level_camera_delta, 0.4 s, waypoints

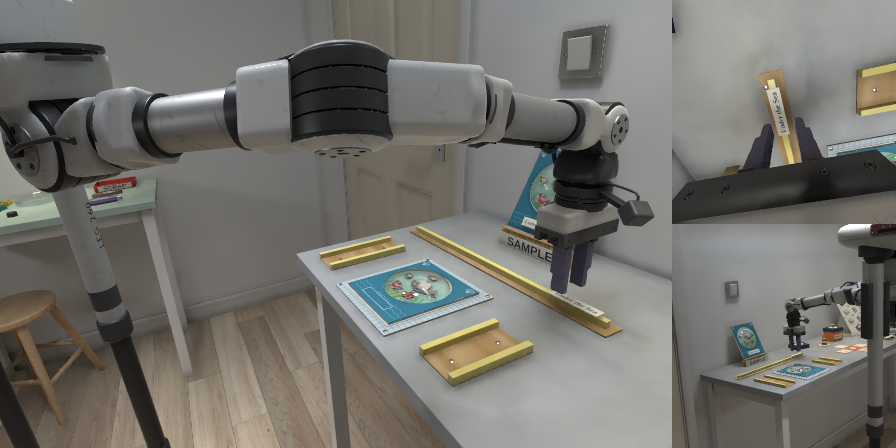R 326 304 515, 0 100 0, -91 0 -41, 31. Base. Camera 357, -3 34 94, 100 8 0

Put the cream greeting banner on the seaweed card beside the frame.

R512509490499499499500 B500500500
